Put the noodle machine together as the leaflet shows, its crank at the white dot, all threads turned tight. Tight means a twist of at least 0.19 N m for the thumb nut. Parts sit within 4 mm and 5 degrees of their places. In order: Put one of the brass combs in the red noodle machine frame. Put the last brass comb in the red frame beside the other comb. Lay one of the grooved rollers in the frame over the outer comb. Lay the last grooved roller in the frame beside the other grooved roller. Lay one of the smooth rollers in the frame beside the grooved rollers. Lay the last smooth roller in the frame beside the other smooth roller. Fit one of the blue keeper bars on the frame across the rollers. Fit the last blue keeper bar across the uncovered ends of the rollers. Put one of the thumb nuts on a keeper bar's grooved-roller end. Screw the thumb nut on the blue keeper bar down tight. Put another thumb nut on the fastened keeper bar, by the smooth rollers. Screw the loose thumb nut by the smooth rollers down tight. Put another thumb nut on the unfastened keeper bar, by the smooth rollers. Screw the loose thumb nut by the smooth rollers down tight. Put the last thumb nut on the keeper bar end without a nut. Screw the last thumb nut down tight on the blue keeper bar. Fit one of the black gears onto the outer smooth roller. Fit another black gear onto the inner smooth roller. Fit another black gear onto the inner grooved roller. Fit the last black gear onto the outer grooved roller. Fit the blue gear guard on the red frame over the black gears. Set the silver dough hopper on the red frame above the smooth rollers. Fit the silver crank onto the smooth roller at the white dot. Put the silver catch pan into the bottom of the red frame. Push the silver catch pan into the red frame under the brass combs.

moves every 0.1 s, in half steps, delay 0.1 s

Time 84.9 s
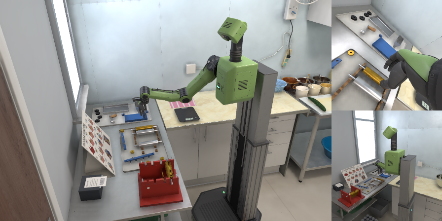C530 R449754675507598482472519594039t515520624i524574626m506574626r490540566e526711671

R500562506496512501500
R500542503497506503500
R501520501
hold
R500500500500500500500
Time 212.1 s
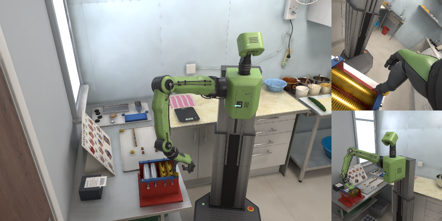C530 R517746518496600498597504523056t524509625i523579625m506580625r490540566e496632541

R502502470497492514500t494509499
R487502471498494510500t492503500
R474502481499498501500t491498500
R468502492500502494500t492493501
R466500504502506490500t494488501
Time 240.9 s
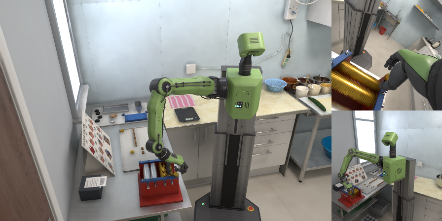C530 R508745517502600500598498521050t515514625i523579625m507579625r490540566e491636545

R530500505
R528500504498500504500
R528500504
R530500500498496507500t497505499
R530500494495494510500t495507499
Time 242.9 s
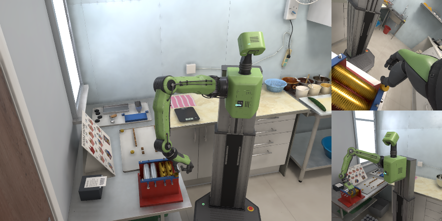C530 R514745518496600500597504523034t518530623i523579625m507579625r490540566e495634541

R482504487499500496500t471462493
R485504492497502494500t472462493
R495504494497500497500t475464493
R502504493499500499500t480467493
R507504493t483472493
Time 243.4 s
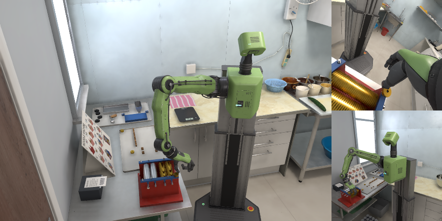C530 R516745521500600501598500522047t509517625i523579625m507579625r490540566e493634544

R499504493499500499500t486478494
R480500494500500494500t489485495
R465500492502500493500t491489496
R459500486t494489496
R460502477497500503500t497488497
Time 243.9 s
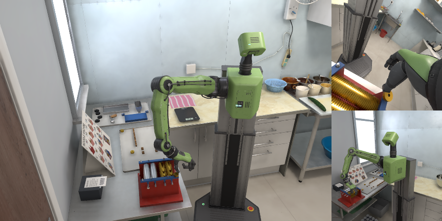C530 R516745522504600502598495521048t506516623i523579625m507579625r490540566e491636546

R464504470496498507500t497488497
R481504471495496510500t500498499
R494504470495494513500t509507503
R501502477497496511500t510509504
R500502489498498507500t508509503
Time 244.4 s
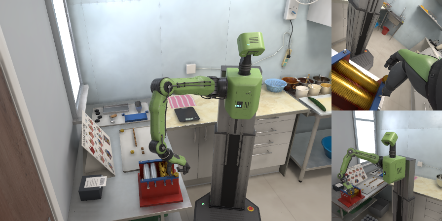C530 R509746515496600499597504524057t509507622i523579625m507579625r490540566e494635542

hold
hold
hold
R499498501500488497500t500507500i500495500m499495500
R494496500500474494500t500509500
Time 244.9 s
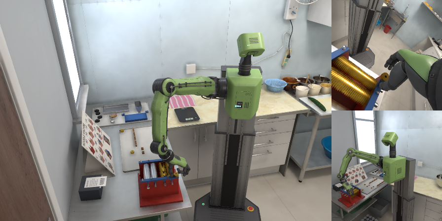C530 R509746514495600498597505525050t515514624i523579625m507579625r490540566e495636541

R489496497499466490500t500504500i500495500m500495500
R486496497495462489500t500504500i500495500m500495500
R487498498491468487500i500499500m500499500
R492498500489478488500t501511498i500495500m500495499r500500498
R496498501492490494500t500504500i500495500m500495500r500501500
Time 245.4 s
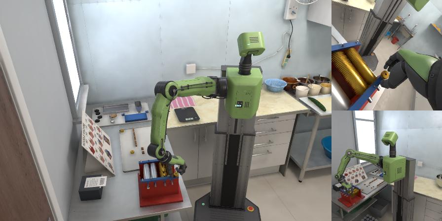C530 R506745513507600493585498552035t515522625i523572625m506572625r490540566e497638538

R499498499496496498500t500504500r500500501
R500500500t500501501i500495500m500496501r500500501
Rt500503500i500495500m500495500
Rt500504500m500495500
Rt500504500i500501500m500497500
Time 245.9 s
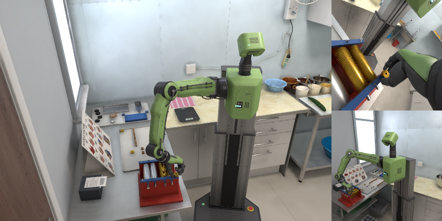C530 R506745513509599491583497555021t515529624i524565626m506565626r490540566e496638538

Rt500501500i500501500m500500499
Rt501511497i499493498m500493497r500500499
Rt502520493i499488497m500488495r500500497
Rt502518494m500489496
Rt502520492i498489496m499488495r500500497
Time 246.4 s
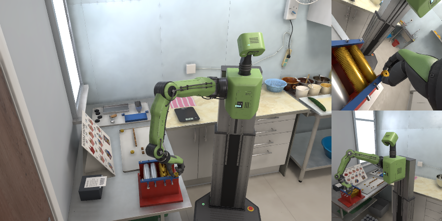C530 R506745513509599491584498555017t515532624i524563625m507563625r490540564e496638538

Rt502521492r500500497
Ri498489496m499488495
Rt502522492r500500497
R500498500500502500500i498488496m500487494r500500497
R500498500500508503500t503523491
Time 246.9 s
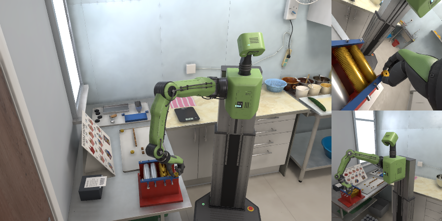C530 R506745513509599491584497555016t515532624i524563625m506563625r490540559e496638538

R501498501500516506500t503524491i498487496r500501498
R501498501503526509500t504526490m499486494r500501498
R503498500503532509500t505529488i498485495m499484493
R501500499501536507500t506529487i497486495r500501499
R501500499501538507500
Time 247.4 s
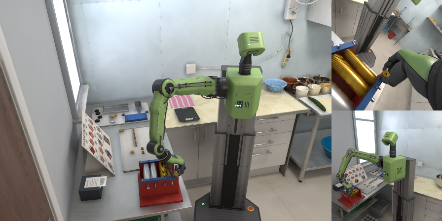C530 R506745514500600492594503533016t512532624i525561625m506563625r490541557e493636543

R501498499503540506500t508529487r499502499
R500498497501540504500
R500500497500540503500t512529487
R501498499501540501500
R500498500503538500500
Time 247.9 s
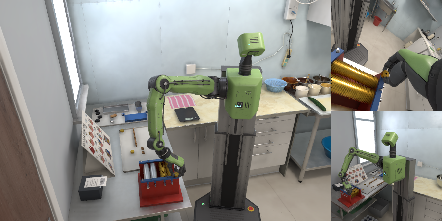C530 R506745513495600495600505497015t509533623i524562625m506562625r489543556e488635552

R500498500503534500500t514529488i497485495
R501500499503530500500
R500500497501522499500
R500500497501512499500
Rt513530487m499483492
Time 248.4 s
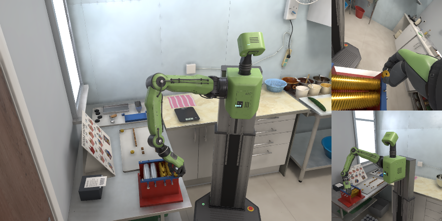C530 R506745514495600498597504475015t511532623i524562625m506564625r489543556e485636557

hold
hold
Rt507516495i498493498m500491497
Rt499500500i500499500m501500500
Rt499499500i500501500m500502500
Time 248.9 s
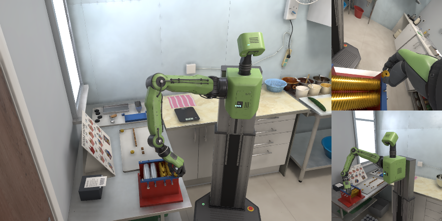C530 R506745514495600499597505475017t512531624i524562625m506564626r489543556e485636556

Rt500498500i500503500m500503500
Rt501497500i500504500m500503500
Rt501493500i499507500m500506500r500499502
Rt502494500i499507500m500504500r500499505
Ri499503500
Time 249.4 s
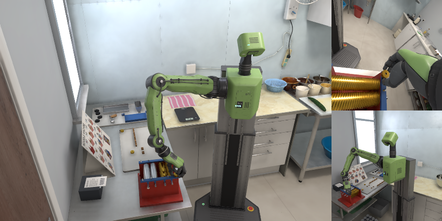C530 R506745513495600499597505475031t512524624i524570626m506570626r489542558e485636556

Rt502499501r500499505
Rr501499505
R500500500500494500500
R500500500500482503500t501500500r500499503
R500500500500466503500r500499502
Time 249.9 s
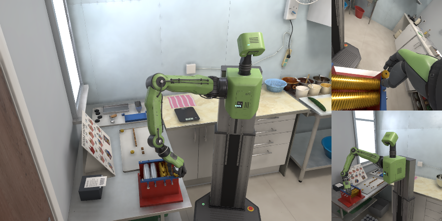C530 R506745513494600498598505481032t514523625i523570626m506571626r490541565e486636555

R501500499503452503500
R501500499503442500500
R499500499504438496500
R499500499503438492500
R499500501496444487500
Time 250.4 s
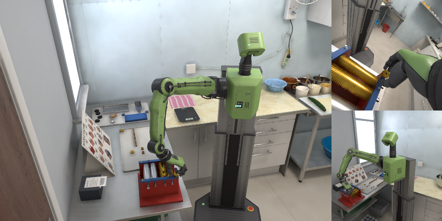C530 R506745513498600498595503532032t515523625i523570626m506571626r490540566e495636540

R499500501492458486500
R497500503489472488500
R499500501490482493500t500506500i500495500m500494500
hold
Rt500506500i500494500m500494500
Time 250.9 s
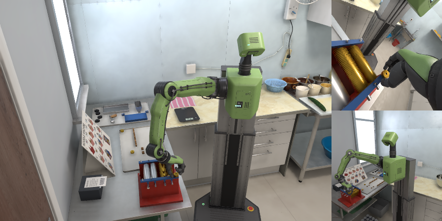C530 R506745513508599491583498555024t515527625i523567626m506566626r490540566e496638538

Rt500505500i500494500m500494500
Rt500505500i500499500m500494500
Rt500501499i500498499m500498499
Rt501513496i499493498m500494497r500500499
Rt503524491i498487496m499489494r500500497
Rt502523492
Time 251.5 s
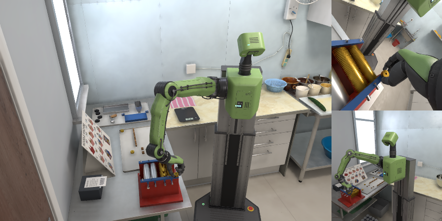C530 R506745513508599491584498555017t515531624i524564626m506563626r490540565e497638538

Ri498487496m499488495r500500497
Rt502522492i498486496m500488495r500500497
Rt502523492
R500500500t503524491m500488495r500500497
Rt503525490i498486495r500501497
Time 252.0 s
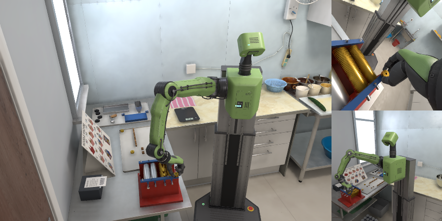C530 R506745513508599491584498555016t515532624i524563626m506562625r490540560e497638538

Rm500487494
R500500500499504501500t503526490i497485495r500501498
R500500500500512503500t503528488i497484494m500486493r500501498
R501500501501522507500t503530487m499485493
R501500501503530509500i497483494r500501499
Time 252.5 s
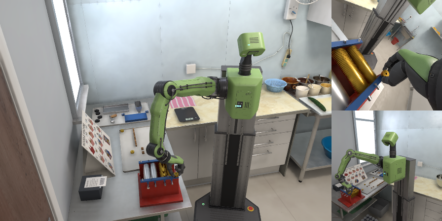C530 R506746513505599491588500547016t514532624i524562625m507562625r490542557e495637540

R500498500503534509500i497484494r500501499
R501498499503536509500t506531487
R501500499501538507500
R501500499503538506500t509531487m499484493
R500498497504538504500
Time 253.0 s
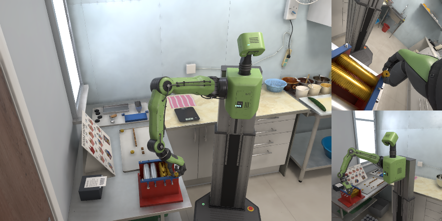C530 R506746514496600494599505516015t509532624i525560625m506563625r490543556e491636546

R500498497503538503500t513531486i497487495m499483492
R500498497501534501500
R500498497501526501500t516530487i496486495
R500498497501516501500
R500498497501508501500t518530487i496485494
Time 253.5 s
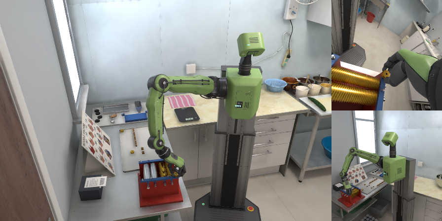C530 R506746513494600498599506490014t508533623i525562625m506562625r490543556e488635552

hold
hold
R500500503499510501500t517530486i495483493m499485493
R500500503499518499500
R499498501499520499500t519531486
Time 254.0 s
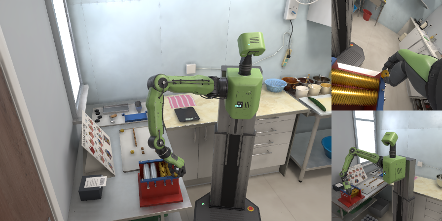C530 R506746513494600498598506483014t509533623i524562625m506562625r490543556e486636554

R499500501499518499500
R500500503499512499500
Rt519530486i497479492m500486494
hold
hold
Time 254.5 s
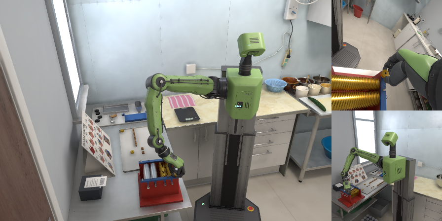C530 R506746513495600498597505475013t510534623i526564626m506560625r490543556e485636557

Rt514523491i496484495m499490496
Rt505508498i497494499m500497499
Rt500499500i499501500m500501500
Rt500497500i499502500m501503500
Rt501496500i500503499m500503499
R503500503t501496500i500504500m500503500
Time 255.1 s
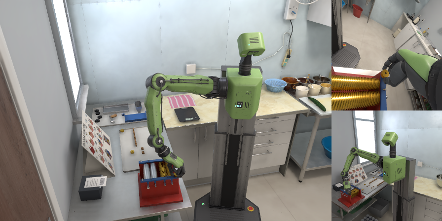C530 R506745513495600498596505474019t509531623i526567626m506564625r490543556e485636557

Rt503492501i499507500m500508500r500498504
Rt504493501i498504500m501508500r500499505
Rt504495501i498501500m501505500r500499505
Rm501500500r500499506
R500500500500498500500t502499500m500498500r500499505
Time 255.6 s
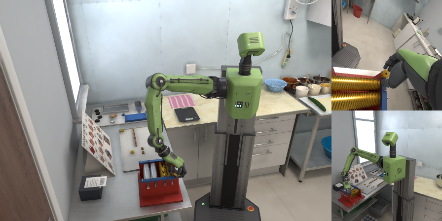C530 R506745513495600498596505474033t514523624i524571626m507572625r490541562e485636557

R500500500501488501500t501500500r500499504
R500500500500474503500
R501500499500458503500
R501500499503446503500
R500500500504438499500
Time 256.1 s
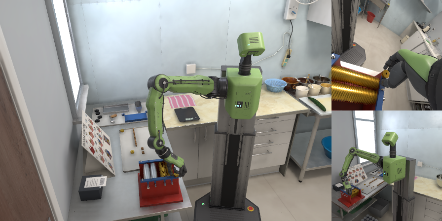C530 R506745513494600497600506503032t515523624i524571626m506570625r490540566e490635548

R499500499504436493500
R497500500500442489500
R499500501493450487500
R499500501491464487500
R499500501488478490500t500504500i500494500m500497501
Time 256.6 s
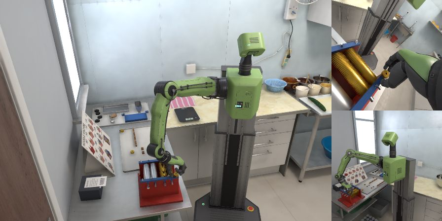C530 R506745513505600494586498550032t515523624i524571626m506570625r490540566e497638537

R499500501492490494500t500505500m500496501
Rt500505500i500493499m500495500
Rt500505500i500493500m500494500
Rt500504500i500498500m500494500
Rt500504500m500499500
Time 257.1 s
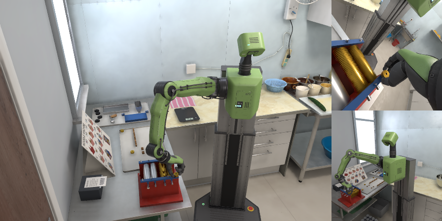C530 R506745513509599491584498554020t515529625i524564626m506564626r490540566e496638538

Rt501506498i499494498m500496498
Rt502518494i498488496m499491495r500500498
Rt503528489i497482494m499484493r500500497
Rt503530487i497481493m499484492
Ri497481493m500484493r500500497
R500500500500498500500r500500497
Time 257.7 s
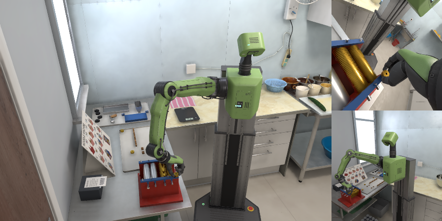C530 R506746513508599491584498554016t515532624i524563626m506563625r490540562e496638538

hold
Rr500500497
hold
R500500500500502500500
R500500500500508503500t502529487r500501498
R500500500501516504500
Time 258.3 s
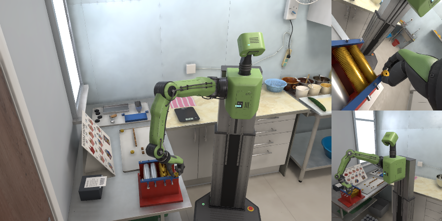C530 R506746513508599491584498554016t516532624i524563626m507563625r490540558e496638539

R500498500503526509500
R501500499503532509500r500501499
R501500499503534509500
R501498499503538509500
R500498497503540506500t507530487i497484494r500501499
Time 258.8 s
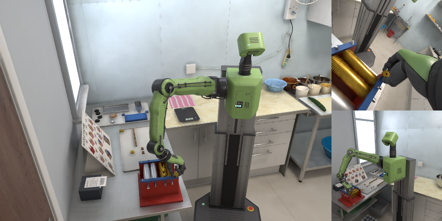C530 R506746514499600492595503530015t511532624i524561625m507563625r490542556e492636544

R502498496501538504500
R500498494503538503500t511530487i497486494
R499498496503536503500
R500498494503530503500t514530487i496487495m498482492
R500498494501522501500
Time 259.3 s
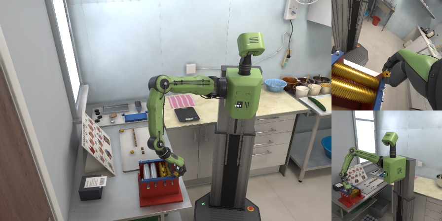C530 R506746514494600497600506496014t507532623i525559625m508564625r490543555e488635551

R499498496501512501500t517531487
hold
R499500496499502501500
Rt519530486i496485494
hold
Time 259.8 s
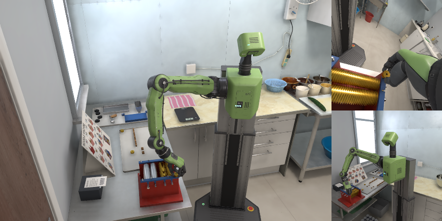C530 R506746514494600498599506489014t507533623i525559625m506564625r490543555e487636552

R499498496499504501500
R500498497499510501500t519531486
R500500497500518500500
R500500497499520499500t519531486i495483493
R500500497499520499500
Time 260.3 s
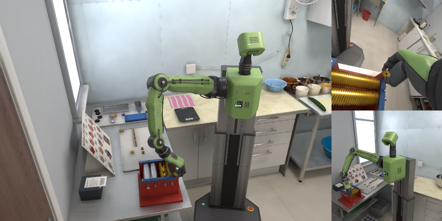C530 R506746514494600499598505482014t509533623i526560625m506563625r490543555e486636555

Rt521531485
R500500497499506501500
Rt499521491i496484493m499479490
Rt490509497i497487495m500485493
Rt490509497i498486495
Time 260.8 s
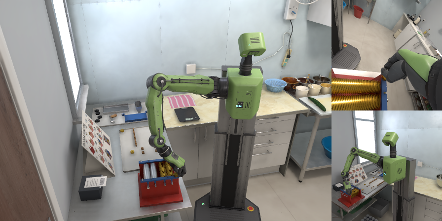C530 R508746514495600499597505475000t530552616i523556624m504557623r490543555e485636556

Rt492510496i498486495m501488495
R489500497t491504498i498489496m500490495r500500501
Rt489489504i499500499m500500499r500499505
Rt487475506i501511500m501510500r500498508
Rt486470507i501513500m500512501r500499507
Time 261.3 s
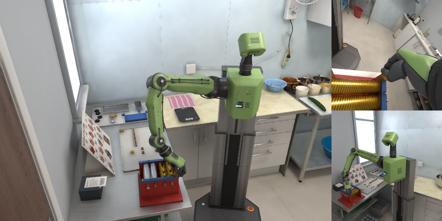C530 R508745514495600499597504474000t529552617i523558625m506559624r490542558e485636557

Rt484465508i500511501m500512501r500499505
Rt484462508m500505501r500499503
Rt483465505r500499502
Rt490486500m500499500
R503498500501490501500t500506500
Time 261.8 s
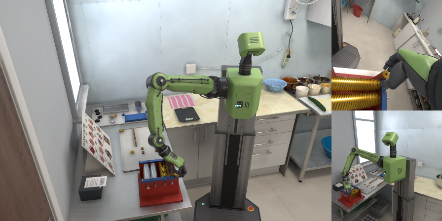C530 R506746513495600498596505474045t511511625i523571626m506571625r490540566e485636557

R507496504500478503500t504512500
R503498503500462503500t505511500
R497500500501450501500
R497500497504442499500
R499500499506436495500
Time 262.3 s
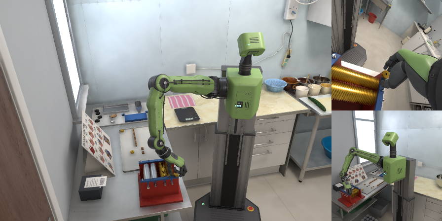C530 R506745513494600497600506505034t515522624i523571626m506571625r490540566e491635546

R500500500502438490500t500501500
R500500500496446487500
R499500501491460487500
R497500503489474488500t500501500i500497500m500498500
R497500503490486493500t500505500i500494500m500495500
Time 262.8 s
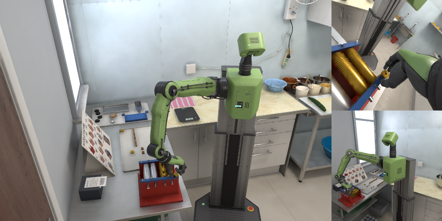C530 R506745513506600494586498551033t515523624i523571626m506571625r490540566e497638538

Ri500494500m500495500
Rt500505500i500494500m500495500
Rt500505500i500498500m500495500
Rt500504500m500495500
Rt500501499i500497499m500499499
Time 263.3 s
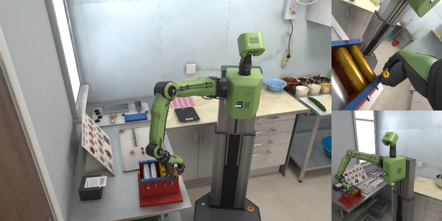C530 R506745513509599491584498555021t515529625i524565626m506564626r490540566e496638538

Rt501513496i499490497m500493497r500500499
Rt502524491i498484495m499487494r500500497
Rt503531487i497481493m499484492
Rr500500497
Rt503529488i497483494m499485493r500500497
Rt502521493i497487496m500489496
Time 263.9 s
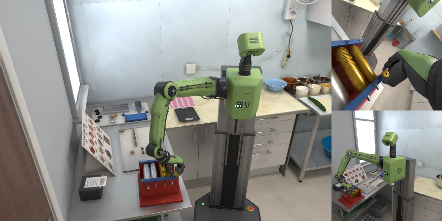C530 R506745513509599491584498555016t515532624i524562625m506563625r490540562e496638538

Rt502520493r500500497
Rr500501497
Rt502524491i497485495m500487494
R500500500500506503500t503528489i497484494m499485493r500501498
R501500499501514504500t503529487i497483493m499484492r500501498
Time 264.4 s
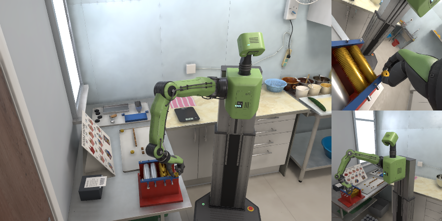C530 R506745513508599491584498554017t516532624i524562626m506564625r490541558e496638538

R501500499501522507500
R501498499503530509500t503529488r500501499
R501498499503536509500m500485493r500501499
R503498497503538509500
R502498496501538507500t507530487i497485494
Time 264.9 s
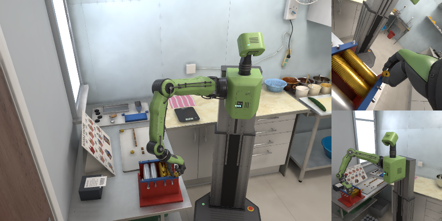C530 R506745514500600492595503531016t512531624i524561625m506563625r490543556e492636544

R500500497503538506500
R500498497504538504500
R502498496503538503500
R500498494503534503500t512530488m498484493
R499498496501526501500
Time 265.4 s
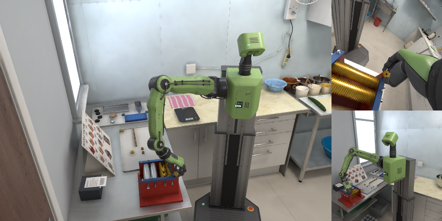C530 R506745514494600497600505498015t509532623i525560624m507564625r490543555e488635551

R499498496501516501500t515530487i496486495m498483492
hold
hold
R500498497499510501500
R500500497497518500500t516529487i496483493m501485493
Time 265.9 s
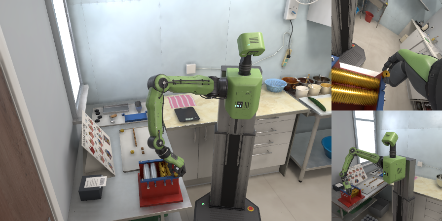C530 R506745514494600499599506489014t509533623i525561625m505563625r490543555e487635552

R500500497499522499500
R500500497499520499500t517530487m500484493
R500500497499512499500
R500498500500506500500t518530487i495481493
hold
